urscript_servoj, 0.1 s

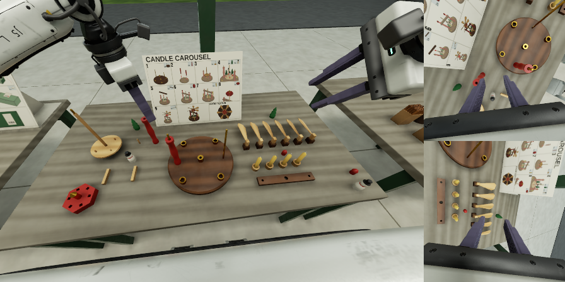R joints 115 79 -83 130 -90 87 -38, 436 -306 294, 55 6 -83, 83 -2 55, 50. L joints 94 35 -77 88 -86 100 -6, 511 161 206, 4 -9 -100, -86 -51 1, 48. Torso joints 296. Base. Head -6 52. Camera 145 -7 499, 62 -6 -78, -10 -100 0
servoj([2.0039, 1.3738, -1.4485, 2.2634, -1.5766, 1.5231, -0.6650]) # right
rq_move(156) # right
servoj([1.6344, 0.6192, -1.3369, 1.5416, -1.5033, 1.7450, -0.0963]) # left
rq_move(159) # left
set_torso([0.296])
set_base([0.000, 0.000, 0.0000])
set_head([-0.0981, 0.8997])

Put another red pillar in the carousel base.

servoj([2.0036, 1.3743, -1.4486, 2.2628, -1.5760, 1.5226, -0.6660]) # right
servoj([1.6254, 0.5639, -1.3884, 1.3485, -1.5631, 1.7645, -0.2417]) # left
set_base([0.000, 0.000, -0.0004])
